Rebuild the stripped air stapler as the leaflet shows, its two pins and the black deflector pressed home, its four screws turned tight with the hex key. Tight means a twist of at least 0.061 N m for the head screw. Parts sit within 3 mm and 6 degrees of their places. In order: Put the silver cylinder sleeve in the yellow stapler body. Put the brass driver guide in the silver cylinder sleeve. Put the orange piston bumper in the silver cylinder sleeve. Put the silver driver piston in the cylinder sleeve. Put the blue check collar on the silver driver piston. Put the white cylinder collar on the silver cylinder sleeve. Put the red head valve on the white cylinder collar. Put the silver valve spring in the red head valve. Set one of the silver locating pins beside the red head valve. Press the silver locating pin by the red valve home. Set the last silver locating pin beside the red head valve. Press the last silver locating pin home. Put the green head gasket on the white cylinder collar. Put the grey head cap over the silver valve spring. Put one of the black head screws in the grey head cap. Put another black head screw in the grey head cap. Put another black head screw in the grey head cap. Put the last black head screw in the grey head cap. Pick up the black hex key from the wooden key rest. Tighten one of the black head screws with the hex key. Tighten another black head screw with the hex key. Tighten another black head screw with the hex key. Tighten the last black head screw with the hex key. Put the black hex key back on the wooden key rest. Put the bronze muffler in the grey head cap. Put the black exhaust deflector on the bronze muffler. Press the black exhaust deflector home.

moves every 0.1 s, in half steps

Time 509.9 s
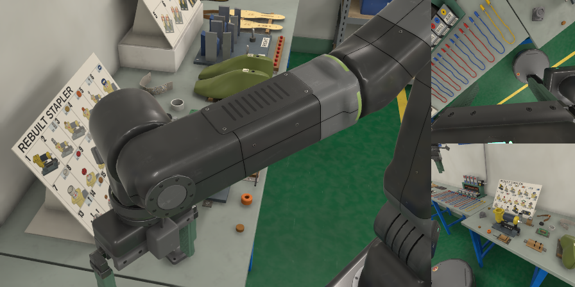C538 R480630345500600500573500568110e564542370

R501498501
B501497504
R501500501 B504490513
B509480527
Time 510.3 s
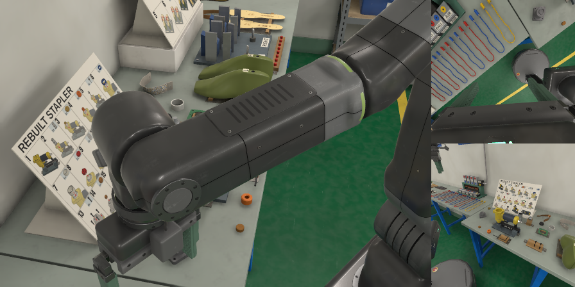C538 R482630344500600501571499570110e565542371

B513471540
B517463551
B520456559
B523451566
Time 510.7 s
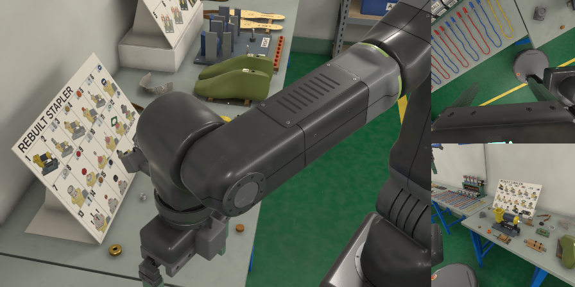C538 R494630344500600500559500581110e572542382

B525449571
B526448574
B526448573
B524450570
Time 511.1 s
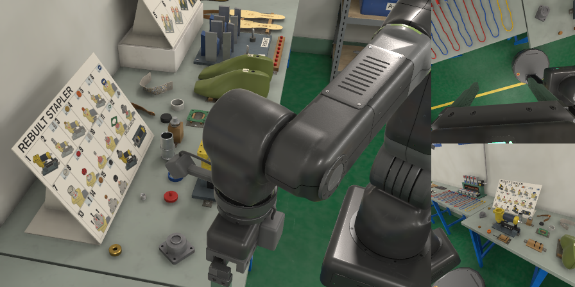C538 R511630346500600500539500592110e577542401

B522454565
B519459557
B516466547
B512474535
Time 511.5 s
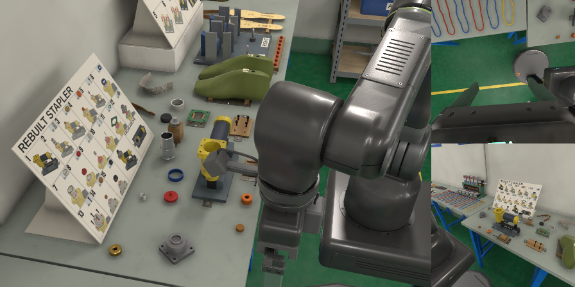C538 R522630351500600500523500597110e579543416

B507483523
hold
hold
hold
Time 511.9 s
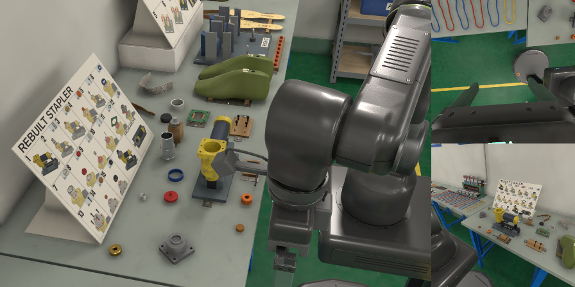C538 R524630351500600500521500598110e579542419

hold
hold
hold
R500506502e500508500
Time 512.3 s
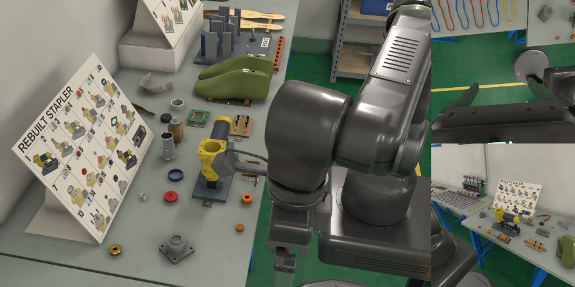C538 R524630351500600500521500598110e579542419

R500522502e500522500
R500536502e500536500
R501546504e500542498
R501548504e500542498
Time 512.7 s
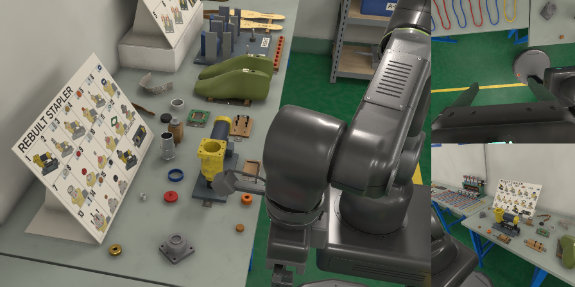C538 R524638351500600500521500598110e579549419

R500544502e500540498
R500540502e500540498
R500538502e500540500
R501538504e500540500
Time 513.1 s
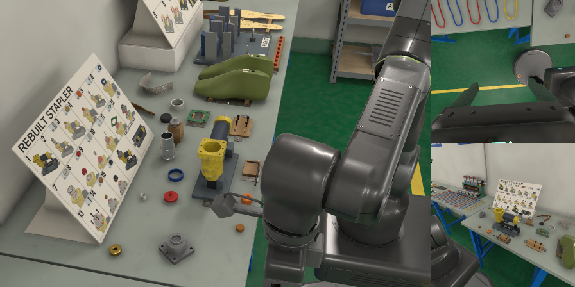C538 R524647351500600500521500598110e579558419

R500534502e500540502
R500524502e503538503
hold
hold
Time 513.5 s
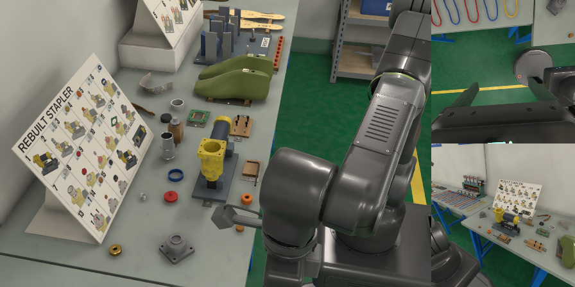C538 R524652351500600500521500598110e579566420

hold
hold
hold
R494490520
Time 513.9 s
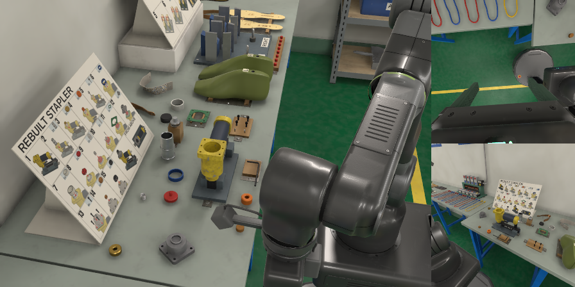C538 R524653351500600500521500598110e579565419

R487482542498500500460
R476486569498500500460
R470496588500500500460
R466502597
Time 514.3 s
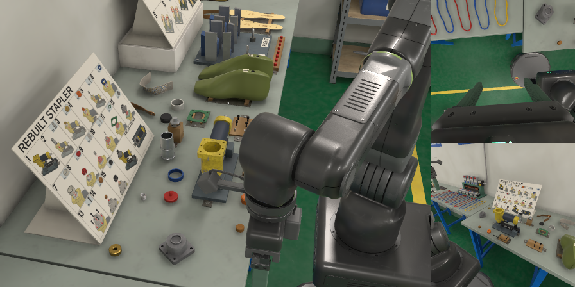C538 R519650365500600499521501598093e581564427

R466506599502500500461
R466510599
R466512599
R466514599500500502500
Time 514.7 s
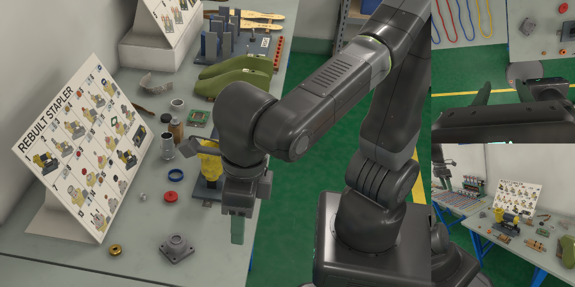C538 R510653389500600499521500598054e584563434

R466516599
R466516599
R466516599
R464516598
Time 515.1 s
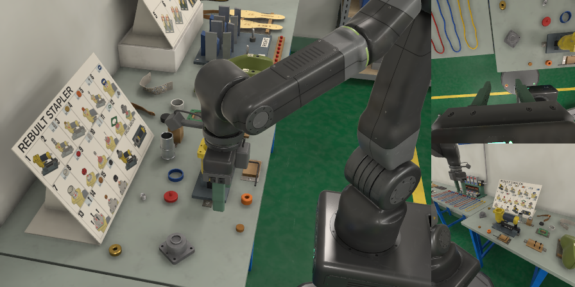C538 R503656411500600499521501598054e585563437

R466518597
R466520599
R466520599
R466520597
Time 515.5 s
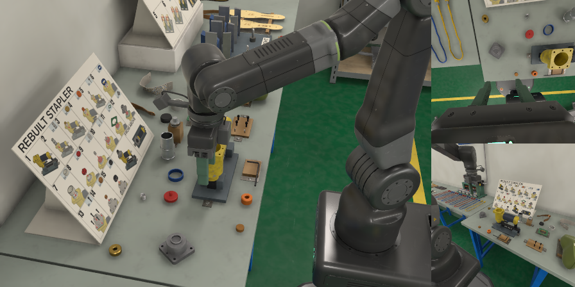C538 R497660430500600499521501598054e580563438

R464522598
R464522598
R466522597
R466524597
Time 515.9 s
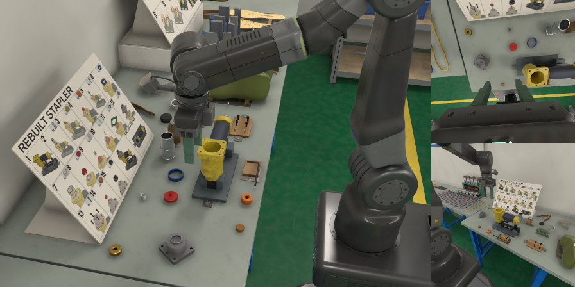C538 R488665454500600499521501598054e571564440

R466526597
R466526596
R466526596
R466526596
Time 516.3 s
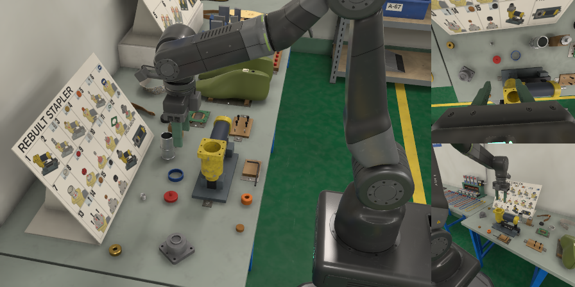C538 R481671475500600499521501598054e558568446

R468528595
R469530595
R469532593
R470536588502502500500
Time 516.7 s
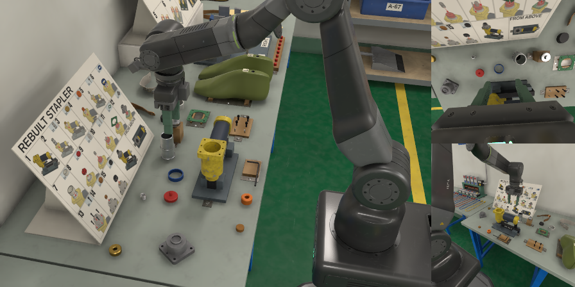C538 R473678496500600499521501598054e545574455

R473538582
R481534562
R490530537
R495516515
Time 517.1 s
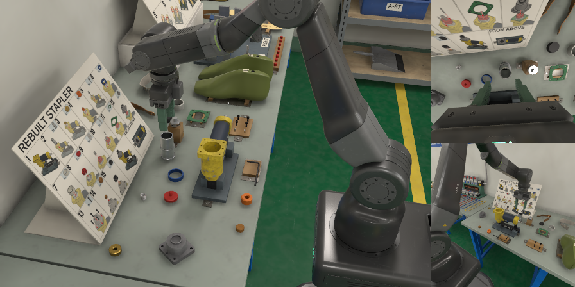C538 R469686508501600499521500598054e536580463

hold
R502498498
hold
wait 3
R503498497
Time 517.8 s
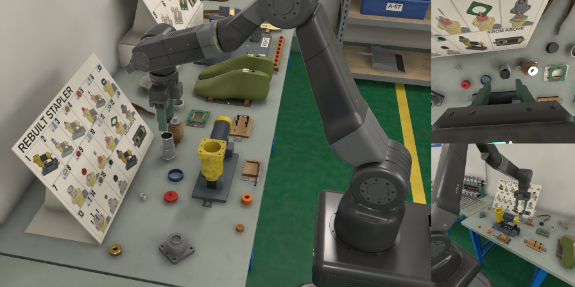C538 R469686508500600500521500598054e535580463

hold
hold
hold
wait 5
R498516502
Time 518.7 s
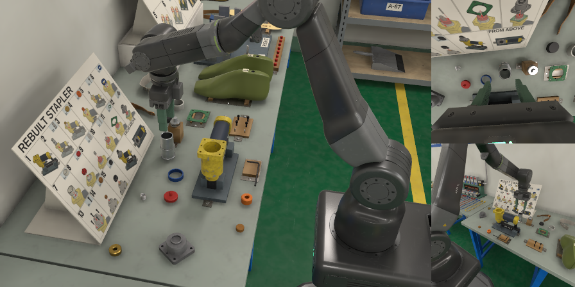C538 R469686508500600500521500598054e536580463

R495534507500500502500
R495546507
R497546507
R499542504
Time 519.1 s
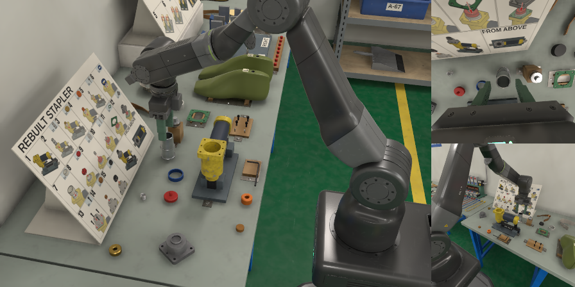C538 R468697509500600500521500598054e531584466

R500532502
R502518498
R502504498
hold
R502498500500500500475
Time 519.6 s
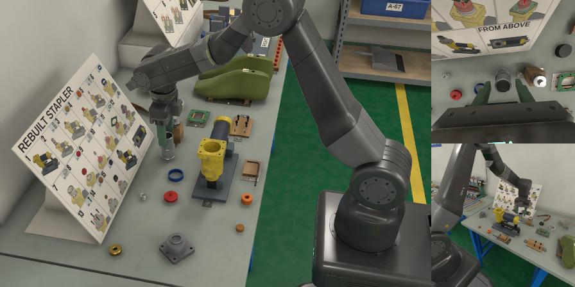C538 R468700509500600500521500598054e529586467

hold
hold
hold
hold
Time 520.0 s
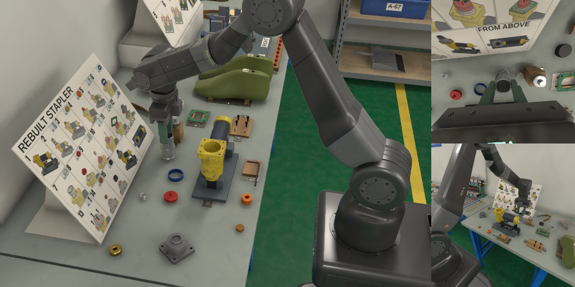C538 R468700510500600500521500598034e529586467

hold
R500498498500500500494
hold
R502498500
hold
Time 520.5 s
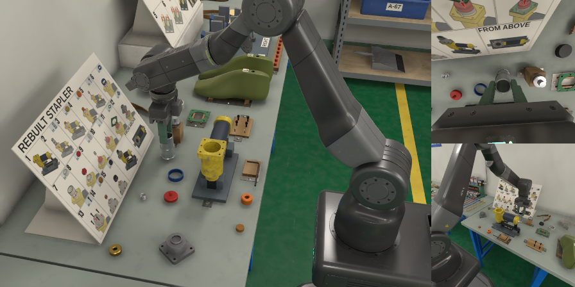C538 R468700509500600500521500598034e529586467

hold
R502476498
R503452497
R508428492
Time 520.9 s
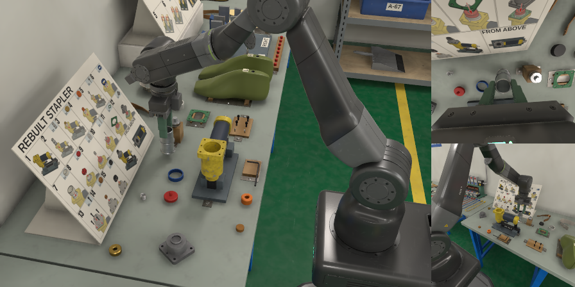C538 R468695509500600500521500598034e531584466

R515416484
R523410474
R532414466
R540420457
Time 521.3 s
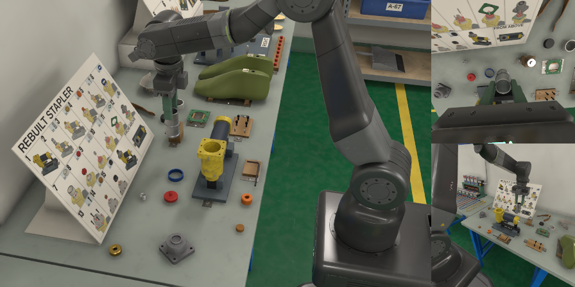C538 R474674503500600500522500598034e543576460

R546428449
R551436444
R555444441
R560454436
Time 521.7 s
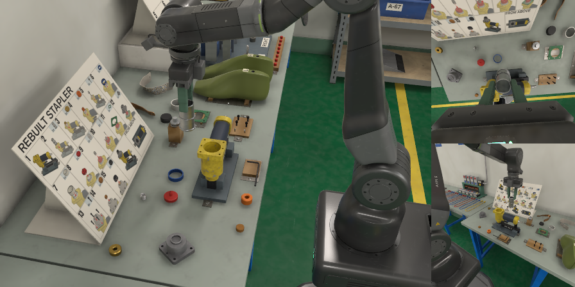C538 R485661491500600500522500598034e559568451

R561466433
R561482433
R558498438
R542514456
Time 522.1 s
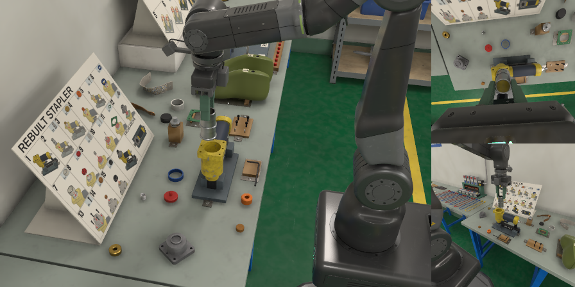C538 R498658477500600500521500598034e575564444

R522524477
R508518492
hold
hold
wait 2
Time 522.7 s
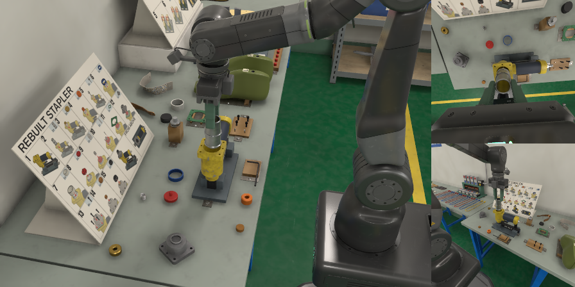C538 R499661475500600500521500598034e577563444

hold
R500500500
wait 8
R500504500
R498508500
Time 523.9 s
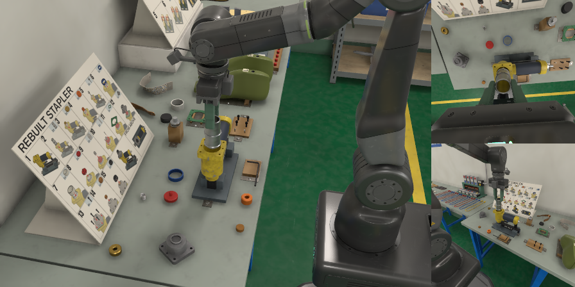C538 R499662475500600500521500598034e577563444

R500510500
R502510500
R502510500
R500510500
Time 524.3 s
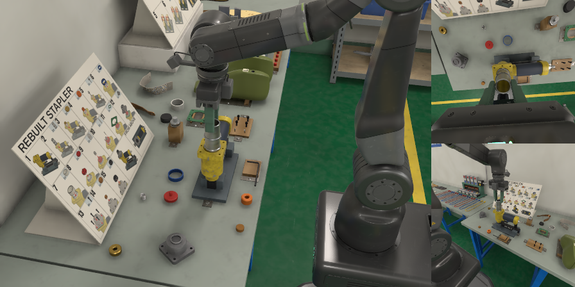C538 R499665475500600500521500598034e575564444

hold
hold
hold
R502514500
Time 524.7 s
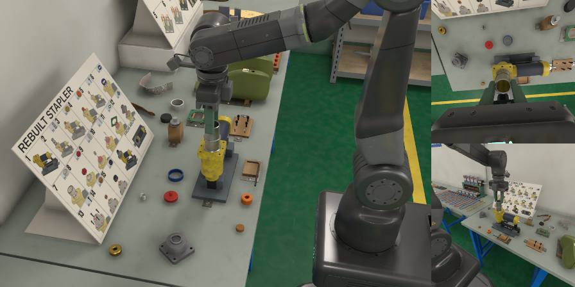C538 R499665475500600500521500598034e575564444

R502528500
R500534500
R500532500
R502532500
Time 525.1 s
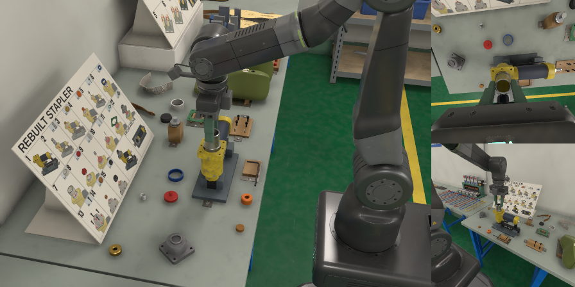C538 R499672475500600500521500598034e571564445

R502534500
R500532500
R500528500
R502516500
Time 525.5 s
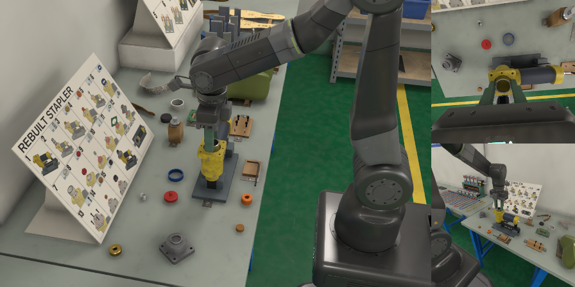C538 R499680475500600500521500598034e567565446

hold
hold
R502500500500500500510
hold
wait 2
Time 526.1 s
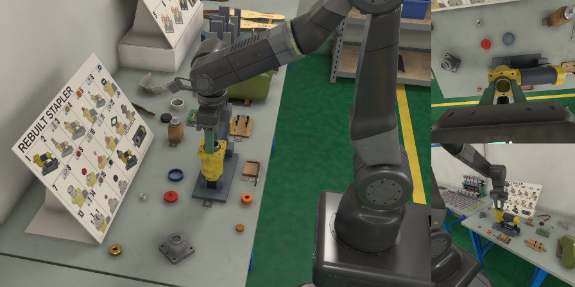C538 R499680475500600500521500598042e567565446

hold
hold
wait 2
R497482497
R492464492
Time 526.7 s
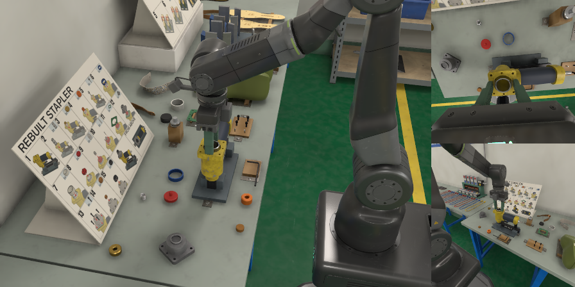C538 R499679475500600500521500598044e567565445

R474466473
R451480451500498500503
R433496437
R425508430
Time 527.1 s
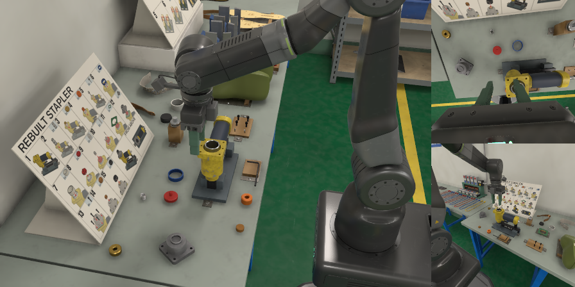C538 R489674466500600500521500598044e564566443

R423520429
R425526428
R425530430
R428534432
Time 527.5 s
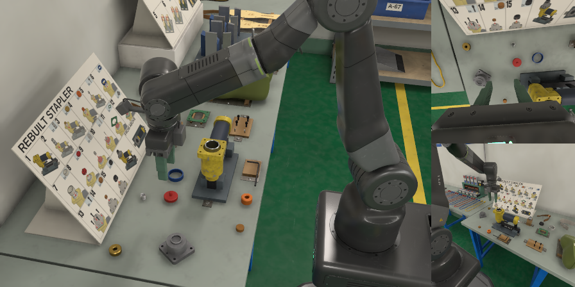C538 R472679450500600501521499598047e549571438

R430540431
R430544433
R433548437
R436554440
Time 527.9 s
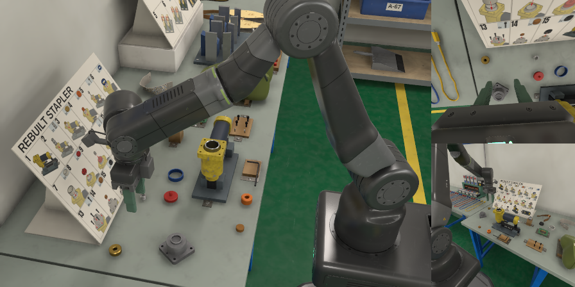C538 R456689435501600501521499598047e533580431

R443564447
R454570457
R471562471
R487548487
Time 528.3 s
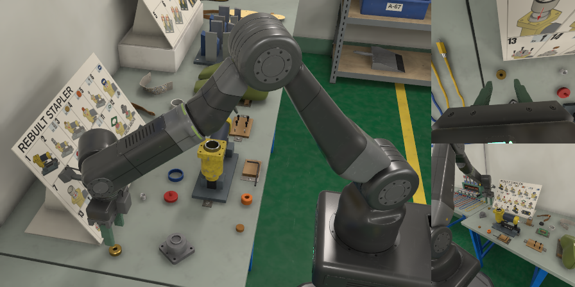C538 R445704425501600501521499598047e520590425

R497524497
hold
R502498502
hold
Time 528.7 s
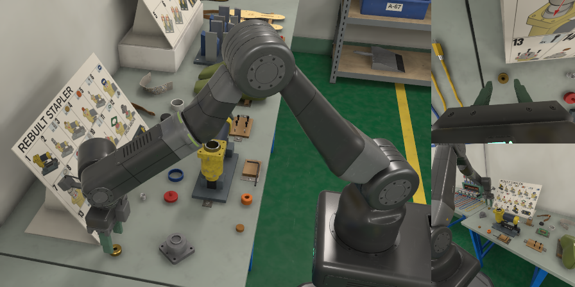C538 R445707425500600500521500598047e518592425

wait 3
R503496503
hold
R502498502
hold
hold
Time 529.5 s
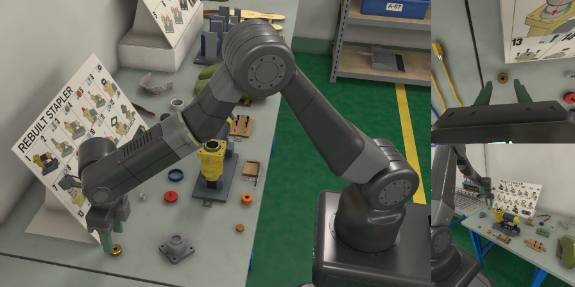C538 R445707425500600500521500598047e518592425

R500516502
R501532504
R501536504
R500530502
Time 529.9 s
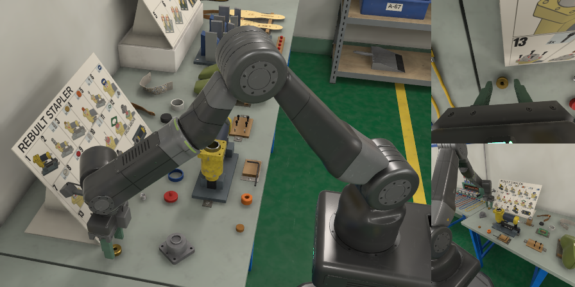C538 R444713425500600500521500598047e516595424

R502516500
hold
R502498502
R502498502500500500479
hold
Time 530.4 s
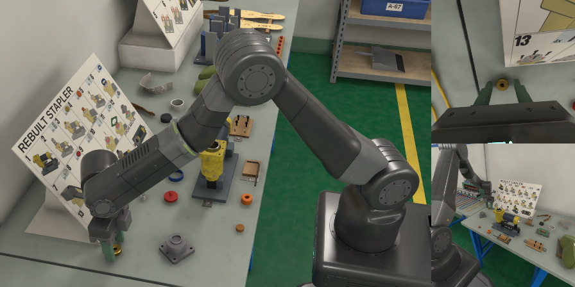C538 R444715425500600500521500598047e515596424

hold
hold
hold
hold
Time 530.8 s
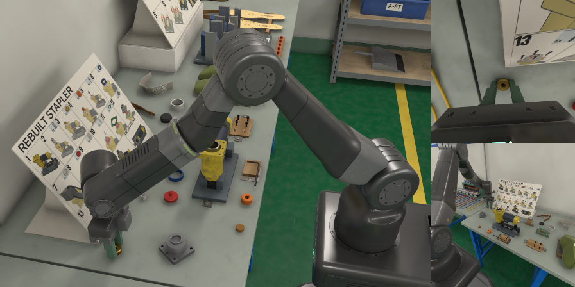C538 R444715425500600500521500598028e515596424

hold
hold
R503474503
R508448507
R523426520
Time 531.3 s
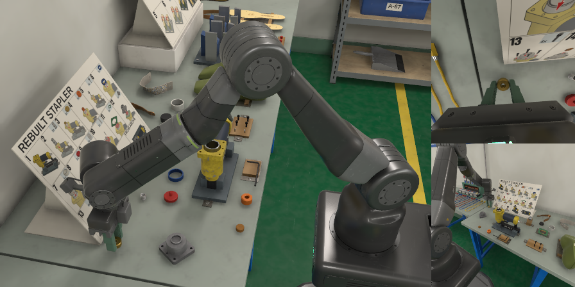C538 R445710426500600500521500598028e517593425

R541420536
R553420548
R559428555
R564436560
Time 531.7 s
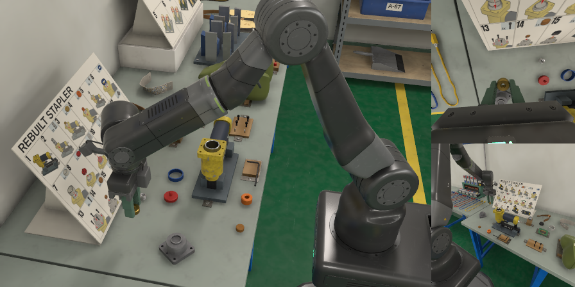C538 R457691437500600500521500598028e531581431

R569442561
R571448562
R571452564
R574456566
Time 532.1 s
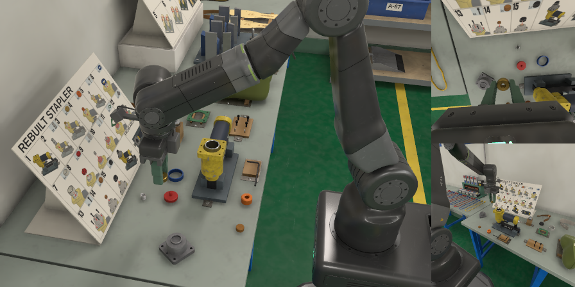C538 R473680451500600500521500598028e547572438

R574458568
R576462567
R576468567
R576478567
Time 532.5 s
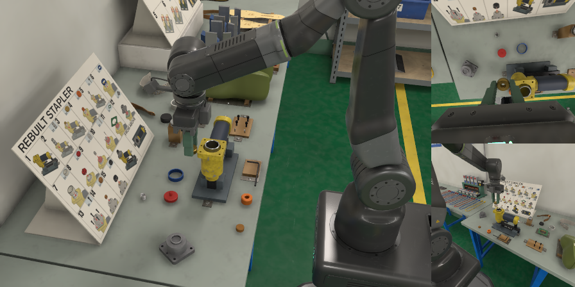C538 R489673466500600500521500598028e563566443

R571488564
R553506548
R533518530
R513514513
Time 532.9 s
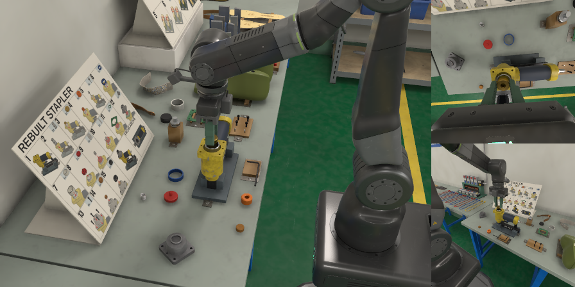C538 R499674475500600500521500598028e570565445

R505504503
hold
R500498500
hold
R500500500
hold
R500502498
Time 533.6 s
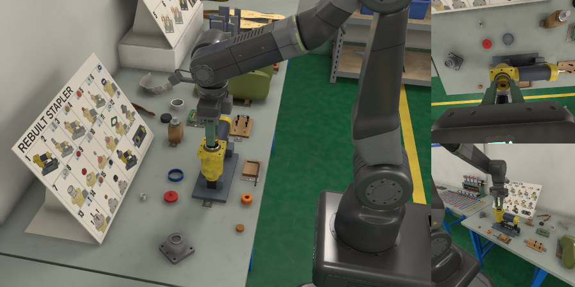C538 R499675475500600500521500598028e570565445

hold
hold
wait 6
R500504500
R502510500
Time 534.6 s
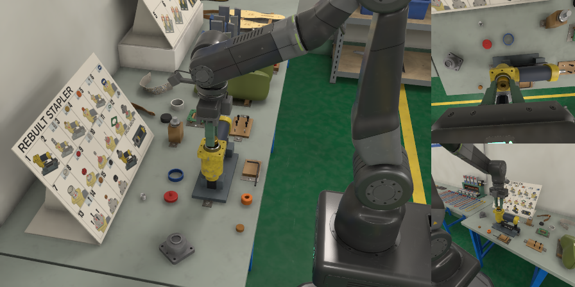C538 R499675475500600500521500598028e569565445

R502514500
R502512500
hold
hold
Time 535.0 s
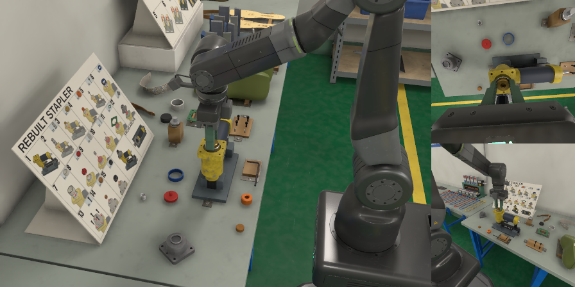C538 R499678475500600500521500598028e568565445

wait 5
R502500498500500500509
hold
R502498500
hold
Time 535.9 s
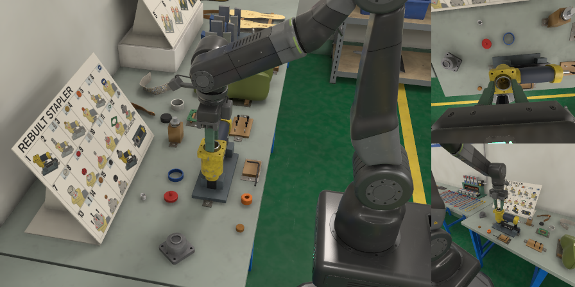C538 R499678475500600500521500598037e568565445

hold
hold
hold
R504482499
